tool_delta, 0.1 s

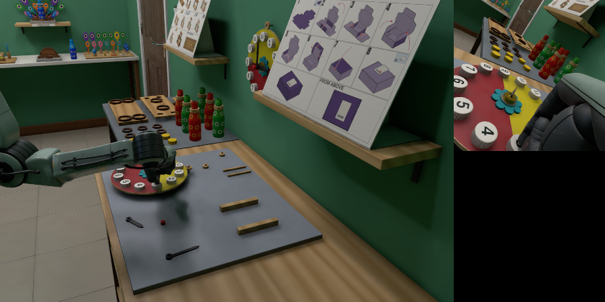R -202 542 967, -5 96 27, 7 -27 96, 0, tips 27 53 97, 23 57 149, 8 52 90, -14 48 79. Base. Camera 610, 1 42 91, 100 -2 0

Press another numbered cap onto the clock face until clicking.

R499494522502501501500t500500500i500502501m500500501r500500500
